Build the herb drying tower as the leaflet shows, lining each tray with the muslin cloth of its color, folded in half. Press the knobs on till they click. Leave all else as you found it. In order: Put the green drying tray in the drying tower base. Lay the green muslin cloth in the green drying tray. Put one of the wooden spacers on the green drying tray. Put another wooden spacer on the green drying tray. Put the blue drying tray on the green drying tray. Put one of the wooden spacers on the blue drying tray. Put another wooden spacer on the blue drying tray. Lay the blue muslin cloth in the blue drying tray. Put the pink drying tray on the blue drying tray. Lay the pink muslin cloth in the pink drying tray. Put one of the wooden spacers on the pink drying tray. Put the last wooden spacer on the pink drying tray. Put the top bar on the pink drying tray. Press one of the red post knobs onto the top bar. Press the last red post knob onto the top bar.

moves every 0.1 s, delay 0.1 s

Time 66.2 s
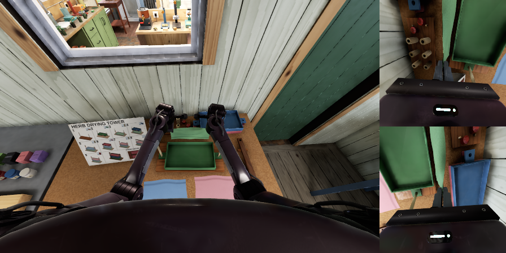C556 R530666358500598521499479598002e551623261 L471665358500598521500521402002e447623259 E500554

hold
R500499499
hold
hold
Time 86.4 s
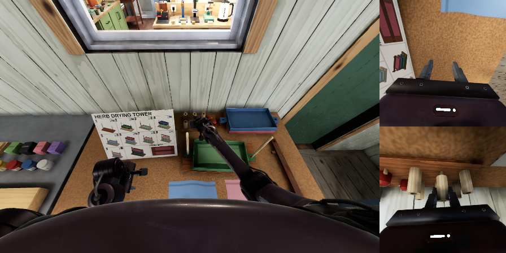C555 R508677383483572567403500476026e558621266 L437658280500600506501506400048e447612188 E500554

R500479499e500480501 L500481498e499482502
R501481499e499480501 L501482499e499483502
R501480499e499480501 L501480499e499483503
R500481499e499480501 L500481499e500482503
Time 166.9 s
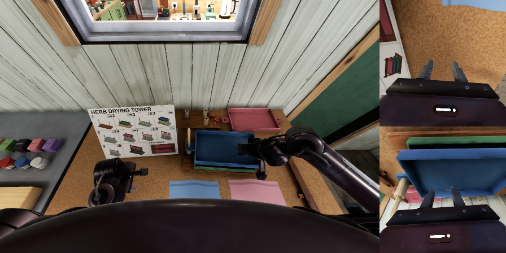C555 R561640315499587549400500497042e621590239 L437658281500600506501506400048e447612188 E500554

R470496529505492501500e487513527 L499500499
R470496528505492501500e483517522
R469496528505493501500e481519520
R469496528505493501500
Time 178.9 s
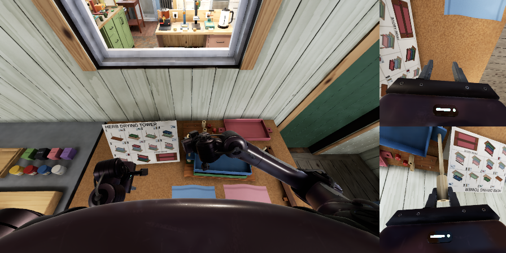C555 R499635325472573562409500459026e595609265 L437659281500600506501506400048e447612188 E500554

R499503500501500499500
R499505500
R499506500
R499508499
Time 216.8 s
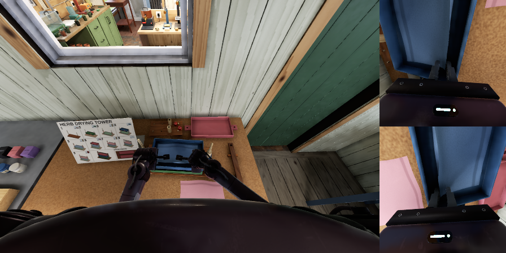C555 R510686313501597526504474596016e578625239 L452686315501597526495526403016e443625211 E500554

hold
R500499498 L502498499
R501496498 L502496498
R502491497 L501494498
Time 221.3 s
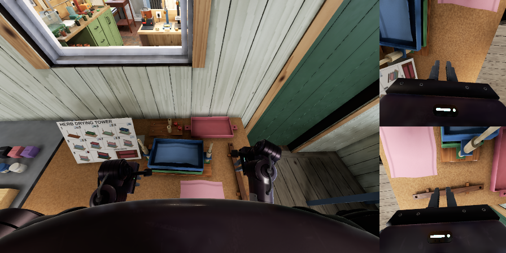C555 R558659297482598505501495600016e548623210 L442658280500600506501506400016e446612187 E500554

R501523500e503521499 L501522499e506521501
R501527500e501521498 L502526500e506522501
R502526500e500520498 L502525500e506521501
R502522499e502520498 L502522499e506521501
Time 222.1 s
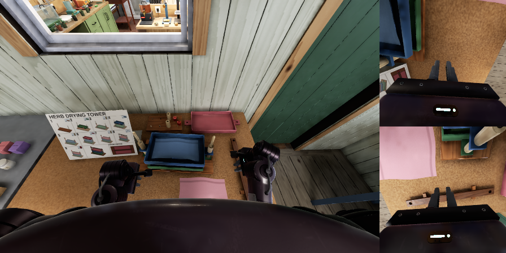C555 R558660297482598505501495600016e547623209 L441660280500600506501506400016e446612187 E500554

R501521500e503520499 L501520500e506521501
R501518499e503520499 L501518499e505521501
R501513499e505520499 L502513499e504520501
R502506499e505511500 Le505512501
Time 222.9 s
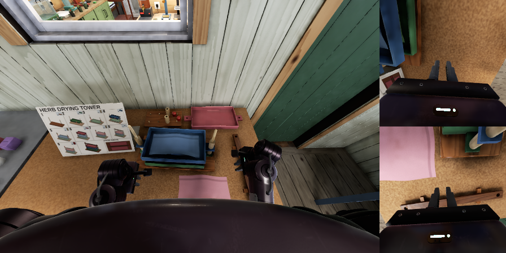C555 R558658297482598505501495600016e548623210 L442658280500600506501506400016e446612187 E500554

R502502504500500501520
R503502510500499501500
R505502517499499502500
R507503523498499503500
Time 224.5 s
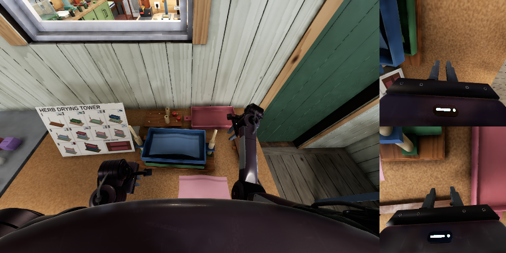C555 R559665348474596499498501600036e551623261 L441658280500600506501506400016e446612187 E500554

R481503531
R478503530
R477503530
R478504529
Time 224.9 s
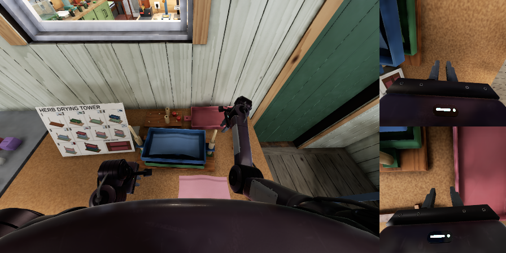C555 R550667362474597499498501600036e549617273 L442658280500600506501506400016e446612187 E500554

R482510524
R488517517
R494522508
R498524502
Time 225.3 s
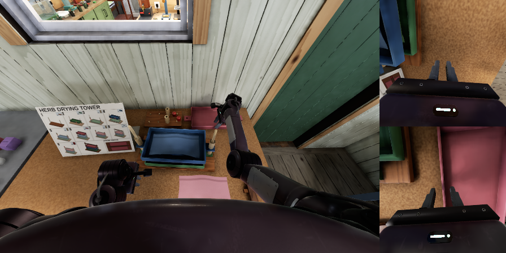C555 R543673372474597499498501600036e547609283 L442658280500600506501506400016e446611186 E500554

R500520499
R501512499
R501506499
hold
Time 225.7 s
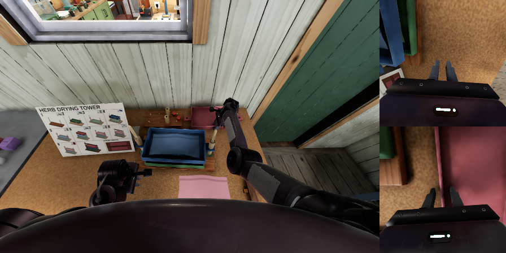C555 R542680372474597499498500600036e547607285 L442658280500600506501506400016e446611187 E500554

hold
hold
R501500499
hold
R501500499500500500464
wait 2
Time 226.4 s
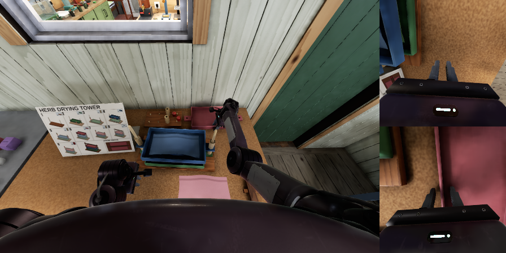C555 R542680372474597499498500600036e547607285 L442658280500600506501506400016e446611187 E500554

hold
hold
hold
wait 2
R501498499 L501498499
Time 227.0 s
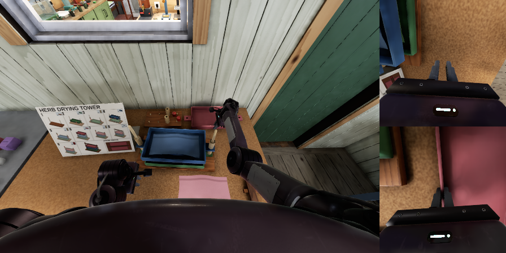C555 R542680372474597499498500600007e547607285 L442658280500600506501506400016e446611187 E500554

R501493499e500492500 L501493499e505494502
R501485500e500484500 L502486499e505486502
R501478501e499480500 L502480499e505482502
R501473499e497482498 L501475499e504482503
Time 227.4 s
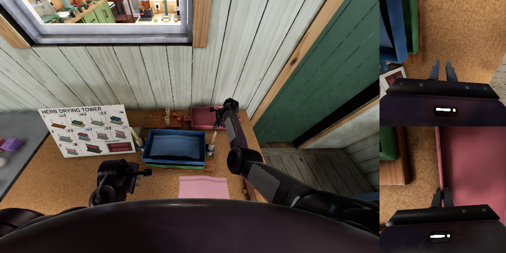C555 R542680372474597499498501600007e548608285 L442658280500600506501506400016e446613186 E500554

R501475499e497481498 L501477499e504482503
R500480499e498480500 L502481499e505482502
R501481500e499480500 L502482499e505482502
R501480500e499481499 L501481499e505482502
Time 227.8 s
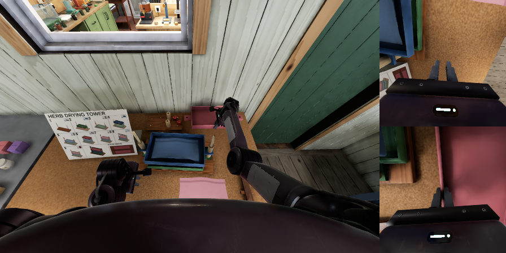C555 R542679372474597499498501600007e547608285 L442657280500600506501506400016e446613187 E500554

R501481499e499481499 L501481499e506482502
R501480499502500500500e498480499 L502480499500500500500e506482502
R501479499e498479500 L502480499e505481502
R501478499e499479500 L501479499e505480501
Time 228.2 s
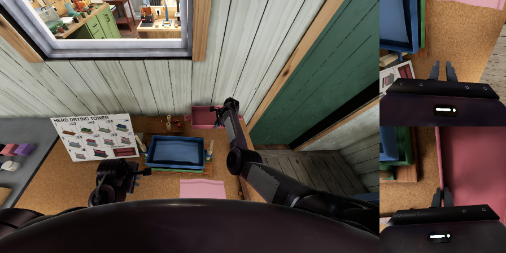C555 R542679372474597500498500600007e547609285 L442657280500600506501506400016e446613187 E500554

R501481499e501478501 L501482499e506480501
R501487499e501480502 L502488499e506482501
R501494499e500489502 L502495499e506492501
Re500498501 Le506500501
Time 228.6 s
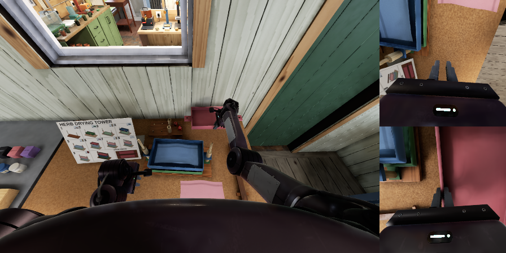C555 R542681372474597500498500600007e547608285 L442659280500600506501506400016e446612187 E500554

hold
hold
R501499499
R501498499
R501495498
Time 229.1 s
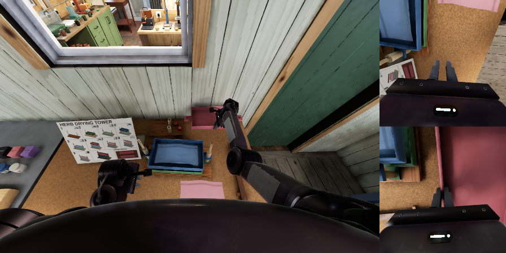C555 R542681372474597500498500600007e547607285 L442659280500600506501506400016e446612187 E500554

R500491496
R499484493
R498478490502500501500
R497472488503500501500
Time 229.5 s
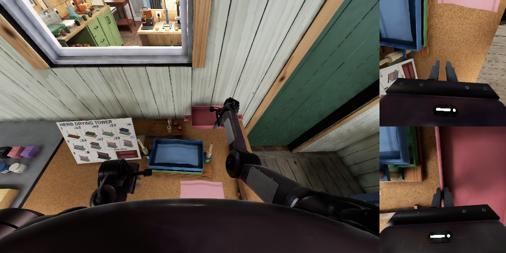C555 R542677370474597500498500600007e546610282 L442659280500600506501506400016e446612186 E500554

R496467487
R496465486502500500500
R496466486503500500500
R496466486
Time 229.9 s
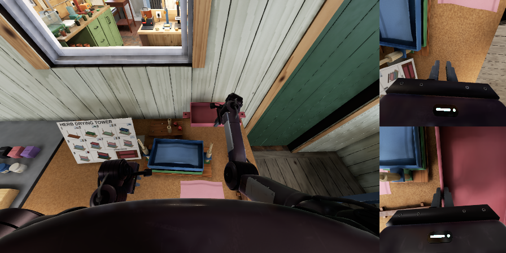C555 R540663365474596503498496600007e545615275 L442659280500600506501506400016e446612187 E500554

R497466486502499500500
R497468486502500500500
R494470485502500501500
R491474483502500501500
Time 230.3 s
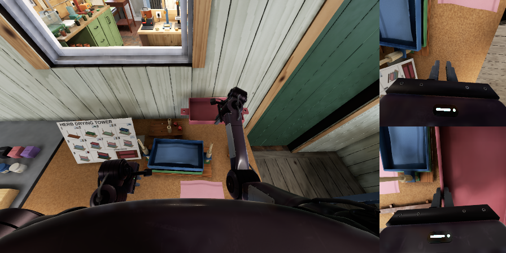C555 R538648359474596506498493600007e547618270 L442659280500600506501506400016e446612187 E500554

R487480481
R482488478501501500500
R477495477
R475498476e496507482
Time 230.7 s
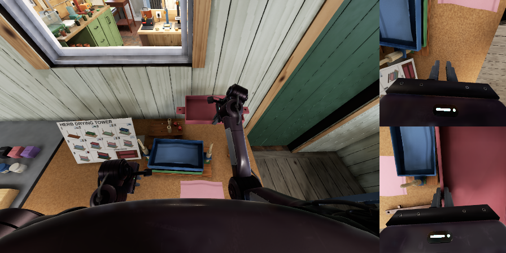C555 R531640351474596508499491600007e549621264 L442659280500600506501506400016e446612187 E500554

R474499475501501500500e496507482
R474500475
R474501475
R474500475500501501500
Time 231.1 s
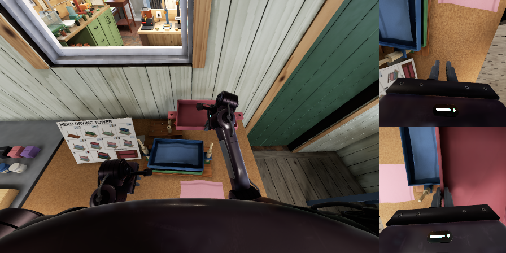C555 R520639340474596509500491600007e548624256 L442658280500600506501506400016e446612187 E500554

R474500474
R475500474500501500500
R474500475
R474500475
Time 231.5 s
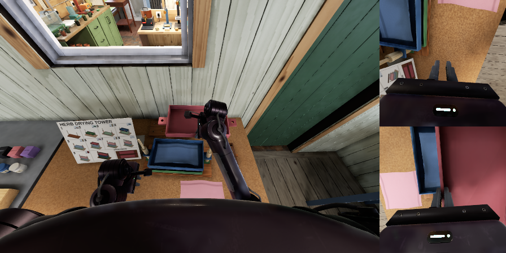C555 R508640329474596509502491600007e550626250 L442658280500600506501506400016e446612187 E500554

R474500474501501501500
R474500474
R474500475
R474501475500501500500
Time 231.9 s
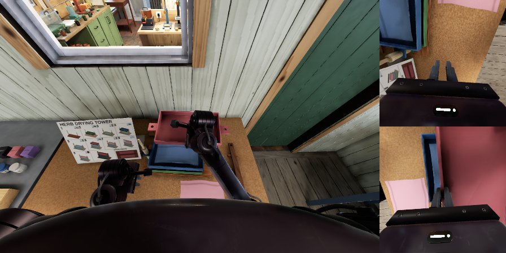C555 R495640318474596510504491600007e552627246 L442658280500600506501506400016e446612187 E500554

R475503475
R479503478
R483503482
R487502487
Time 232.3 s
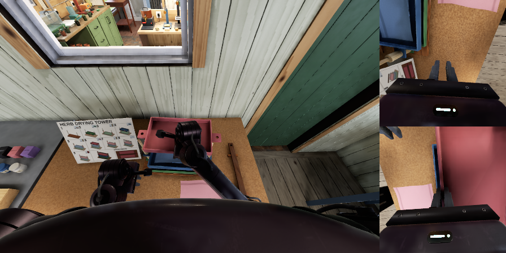C555 R484641308475596510505491600007e554627246 L442658280500600506501506400016e446612187 E500554

R492501491
R497500495500500501500
hold
hold
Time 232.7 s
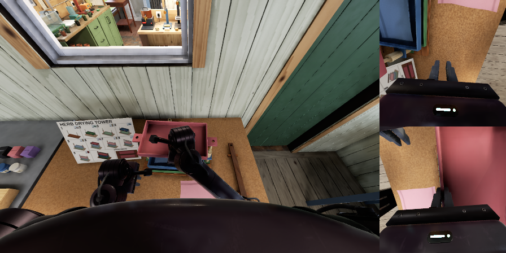C555 R480642304474596509505492600007e554627245 L442658280500600506501506400016e446612187 E500554

R501501499
R501502500
R501504500500500500500
R501505499
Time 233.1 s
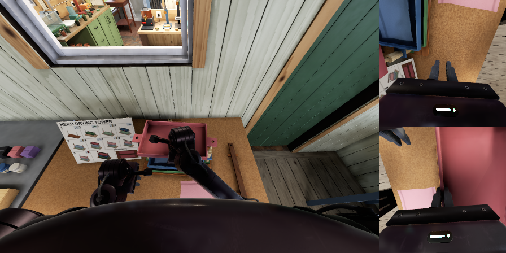C555 R480643304474596509505492600007e553627245 L442658280500600506501506400016e446612187 E500554

R501507499500500500500
R501508499499500500500
R501508499
R501508499500500500500
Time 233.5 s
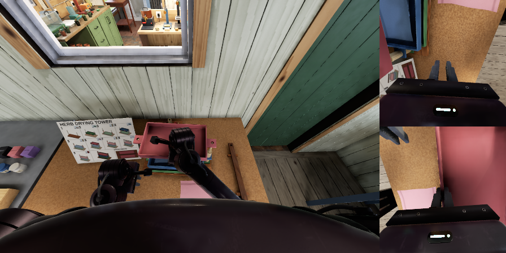C555 R479646304474596507505494600007e552627243 L442658280500600506501506400016e446612187 E500554

R501509499500500500500
R502509499499500500500
R502509499
R501508499500500500500
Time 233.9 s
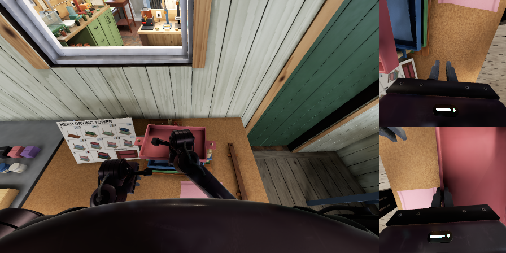C555 R479650304474597505505496600007e551627240 L442658280500600506501506400016e446612187 E500554

R501507499500500500500
R501506500500500500500
R501504500500500500500
R501502499
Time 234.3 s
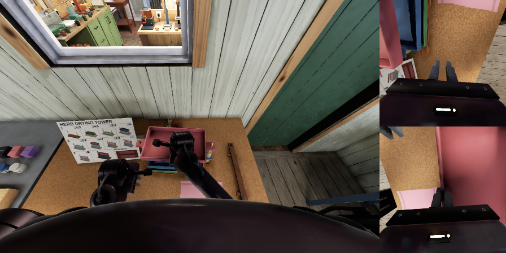C555 R479654304474597503504498600007e549627239 L442658280500600506501506400016e446612187 E500554

R502501499
hold
hold
hold
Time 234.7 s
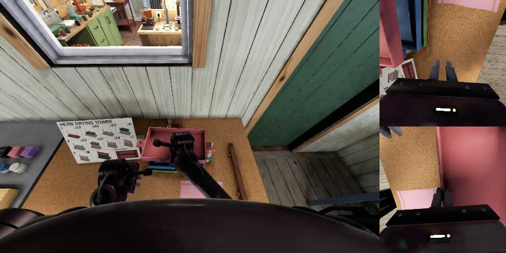C555 R479655304474597503505498600007e549627238 L442658280500600506501506400016e446612187 E500554

R501502499 L502502499
R501508499e498508503 L502508499e507509500
R501516499e498517503 L502517498e507518500
R501522499e498521503 L501522499e507522500
R501523499e498520502 L501523499e507521501
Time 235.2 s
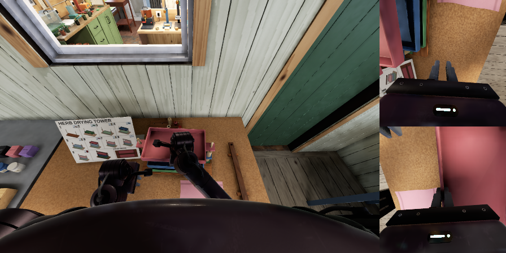C555 R479655304475597503504498600007e549629238 L442659280500600506501506400016e446613187 E500554

R501521499e498520502 L502522499e507520500
R501515499e499520505 L502517499e506521501
R501506499e500513506 L502508499e506515501
Re499504505 Le506505501
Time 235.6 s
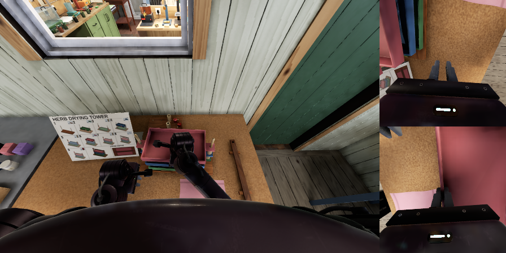C555 R479655304474597503505498600007e549627237 L442659280500600506501506400016e446612187 E500554

R502501499
hold
hold
hold
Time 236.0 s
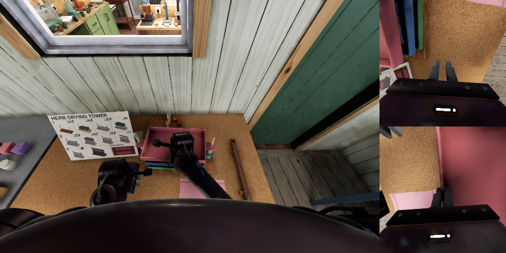C555 R479654304474597504505498600007e549627238 L442658280500600506501506400016e446612187 E500554

R501501500499500500523
hold
R502502499
hold
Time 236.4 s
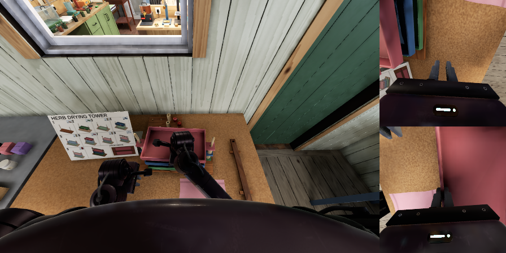C555 R479654304474597503505498600007e549627238 L442658280500600506501506400016e446612187 E500554

hold
hold
hold
hold
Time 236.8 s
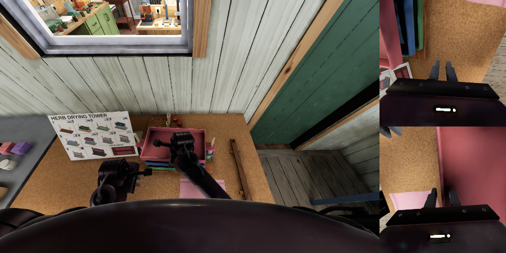C555 R480655304474597503505498600030e549627238 L442658280500600506501506400016e446612187 E500554

hold
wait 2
R501496499 L502499499500500500532
R501492499
R501486499
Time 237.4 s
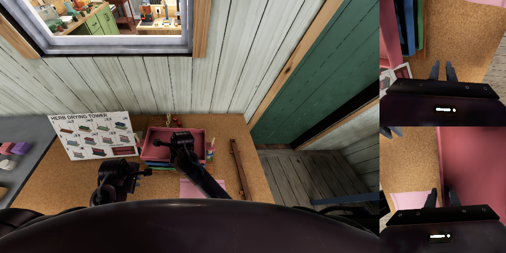C555 R479654304474597503504498600030e549627238 L442658280500600506501506400016e446612187 E500554

R501482499
R503479499
R507480497501500500500
R515487494501500498500
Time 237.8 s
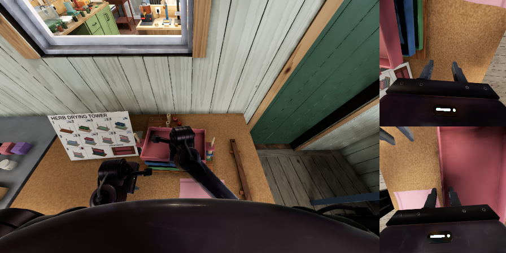C555 R480645304474597503505498600030e550627242 L442658280500600506501506400048e446612187 E500554

R523495491500499496500
R527500490501499496500
R529503490501499496500
R530504490500499496500
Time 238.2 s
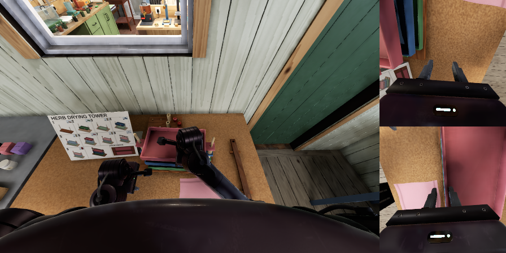C555 R490643300479598505503496600030e558628243 L442658280500600506501506400048e446612187 E500554

R530504489500500496500
R530504489501500496500
R530504489501499496500
R530504490500499496500 L505501500
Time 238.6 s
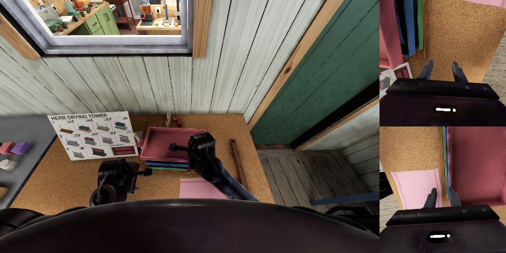C555 R503645296485599505502495600030e570627239 L442658280500600506501506400048e446612187 E500554

R530504490500499496500 L509502500
R529503490501500496500 L514502500
R530504490501500495500 L519503500499500500500
R530505490500499495500 L524504500498500500500
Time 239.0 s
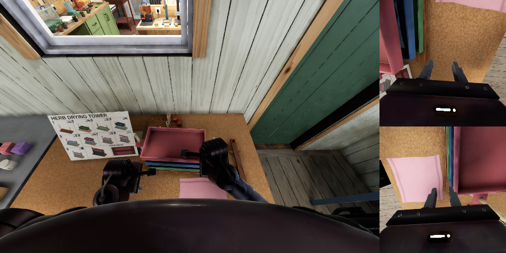C555 R515646292491599506501494600030e580625234 L446659281500600505501505400048e442612188 E500554

R528506490500499496500 L527505500
R522512489499500497500 L529505500499500500500
R517518488498500498500 L530505500498500500500
R513523488498500498500 L529505501
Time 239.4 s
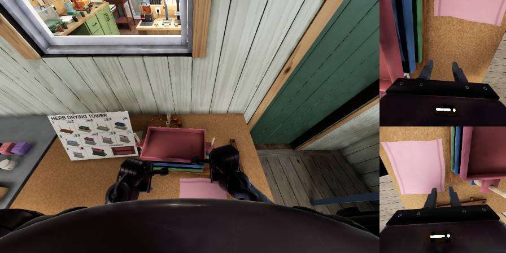C555 R526651288497600505500495600030e589621228 L457661281499600503501503400048e431614193 E500554

R510525489497500498500 L528505501499501499500
R508523490497500498500 L526505500499501499500
R507519491498500499500 L521504500499500499500
R506514493499500499500 L516502500
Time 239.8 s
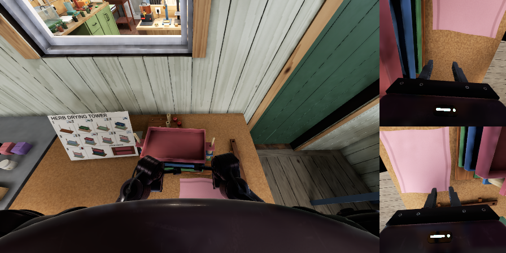C555 R530661283500600501500499600030e590619221 L468664281500600501500501400048e427618201 E500554

R504509496499500499500 L511501499499500500500
R503505498 L506501499
hold
hold
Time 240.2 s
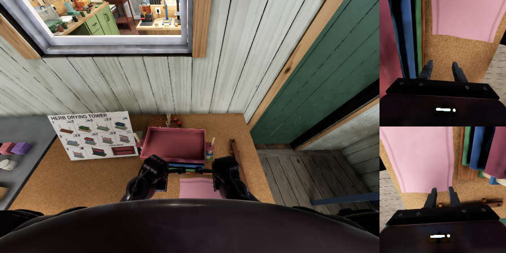C555 R531664282501600500500500600030e590619218 L472664282500600500500500400048e427620205 E500554

hold
B496498499
B486490497
B474481495
R504500495 B465474493
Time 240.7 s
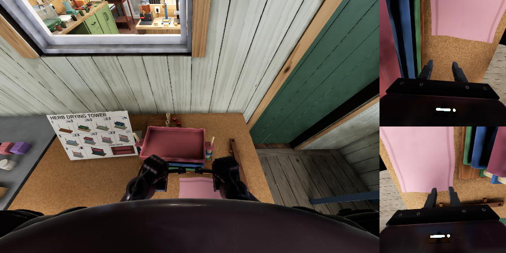C556 R531664281501600500500500600030e592619216 L472664281500600499500499400048e429619203 E500554

B461472493
B465475494
B475483495
B489493497
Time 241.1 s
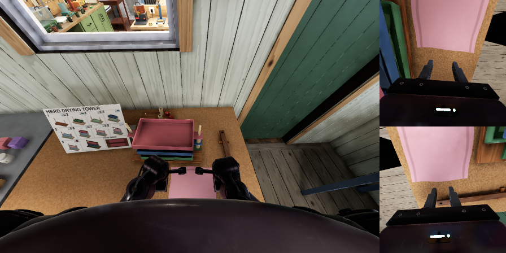C555 R530664282500600500500500600030e589619219 L471664282499600500500500400048e425620206 E500554

hold
hold
hold
hold
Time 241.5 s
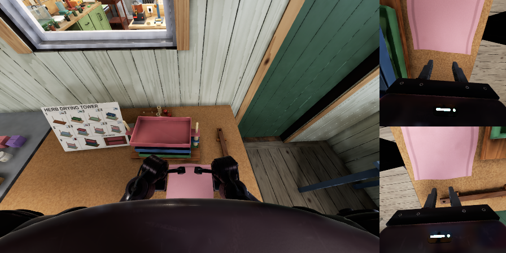C555 R531664282501600500500500600030e591619218 L472664281500600500501500400048e428619204 E500554

hold
hold
hold
hold
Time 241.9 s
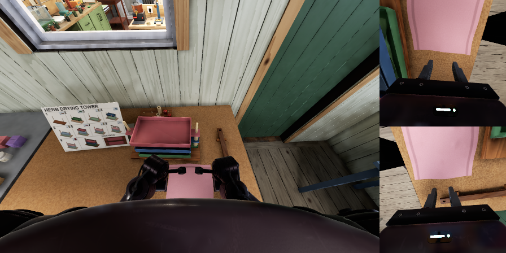C555 R531664282501600500500500600030e590619218 L472664282500600500500500400048e427620205 E500554

hold
R502504499500500500518 L502503499
R502507499 L502507499
R501512499 L501512499
